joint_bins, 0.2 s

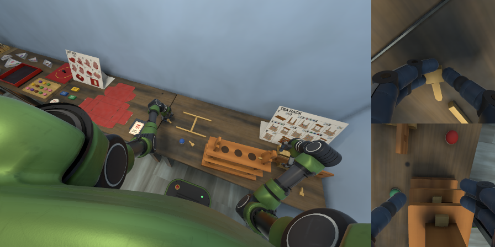R joints 31 4 121 19 -93 141, 455 -424 1041, -5 -14 -99, -98 -20 8, 66, tips 0 -42 145, 12 40 146, -12 41 146. L joints 22 22 57 39 -66 103, 597 367 809, -2 1 -100, 74 -68 -2, 11, tips 0 19 145, 12 -3 144, -12 -15 147. Torso joints 730. Base. Camera 98 23 1720, 48 17 -86, 33 -94 0

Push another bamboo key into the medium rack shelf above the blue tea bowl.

128 128 128 128 128 128 134 128 128 128 128 128 128 128 128 128 121 123 140 123 111 101 0 128 128 128 128 128 128 128 128 128 128 128 128 128
